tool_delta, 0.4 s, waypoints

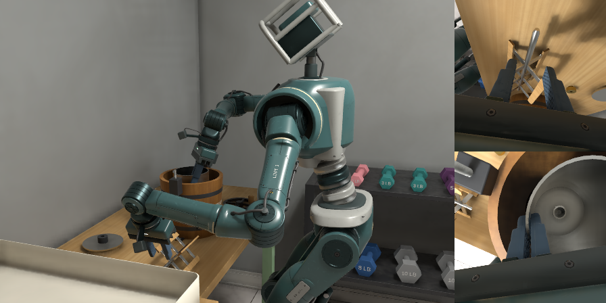R -113 450 1476, -35 93 -10, -27 1 96, 5. L -180 543 1148, 15 88 45, -94 -1 34, 36. Base. Camera 634, 0 23 97, 100 1 0

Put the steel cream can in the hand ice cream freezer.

R493500517499500500496 L500499500500501500500 B499500500
